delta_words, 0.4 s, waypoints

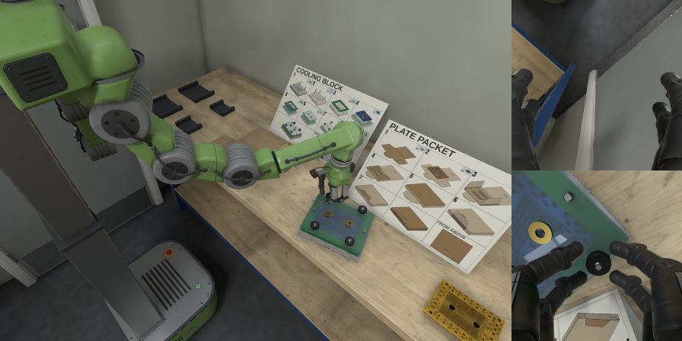R 251 758 633, -1 100 0, -26 0 97, 26, tips 18 -21 147, 18 21 147, -18 22 147, -18 -19 147. L -720 840 1043, 0 100 0, -100 0 1, 126, tips 18 74 147, 18 -74 147, -18 -74 147, -18 74 147. Base. Camera 832, 0 71 70, 100 0 0

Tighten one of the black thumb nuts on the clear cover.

R left 4 up 46 near 8 ccw 4 close 1t500500499i500500500m500499500r500499501 L right 0 B500500500
